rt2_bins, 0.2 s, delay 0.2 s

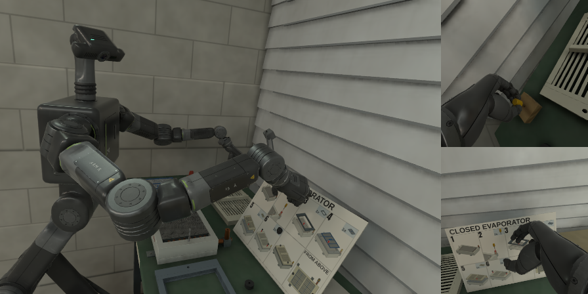R 635 -252 273, 9 64 -76, 99 -14 0, 46, tips 15 16 125, 23 77 125, 6 78 125, -10 40 66, -21 39 59. L 620 429 86, 0 1 -100, -98 21 0, 8, tips 15 -33 124, 24 -56 126, 6 -55 125, -10 -41 64, -21 -39 57. Base. Camera 314 -958 609, 15 95 -27, 99 -12 10

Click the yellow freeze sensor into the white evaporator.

0 128 128 128 128 128 128 131 128 128 128 128 128 128 128 128 128 128 128 128 128 128 128 120 92 138 127 128 120 255 129 126 127 128 129 128 127 130 128 128 128 127 128 128 127 128 128 128
